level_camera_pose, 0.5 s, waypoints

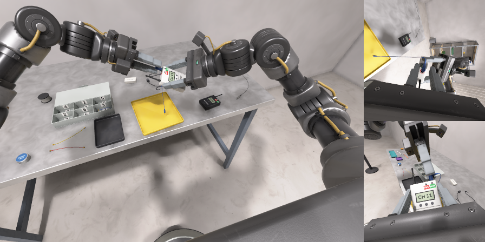R -43 304 448, -90 39 18, 6 -30 95, 61. L -83 280 465, 87 46 18, 49 -82 -29, 26. Camera 1415, 0 76 65, 100 0 0
R489576362410539518506470595061 L479570366587546518549418471026

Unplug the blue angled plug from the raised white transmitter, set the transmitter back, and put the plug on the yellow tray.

R489576362410539518506470595051 L481571366587546519549418471000
